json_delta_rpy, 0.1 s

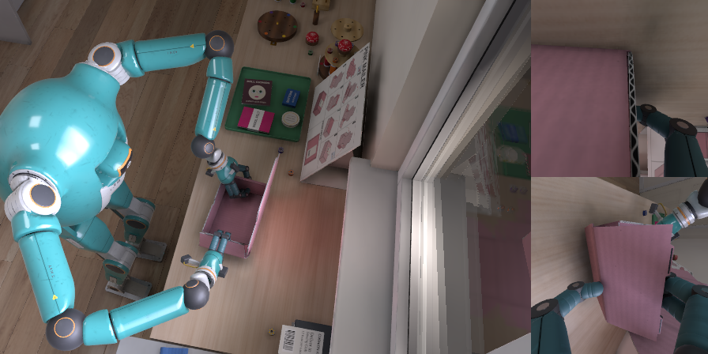R 513 -136 908, 4 83 -55, 2 55 83, 44, tips 0 -29 128, 12 32 131, -12 32 131. L 521 102 833, 60 -2 -80, 3 100 -1, 4, tips 0 12 128, 12 -10 130, -12 -10 130. Base. Camera 725 -656 2234, -10 50 -86, 97 24 3

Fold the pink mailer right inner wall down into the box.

{"right": {"position": {"x": -0.5, "y": 4.3, "z": 1.2}, "grip": 0.42}, "left": {"grip": 0.00}}
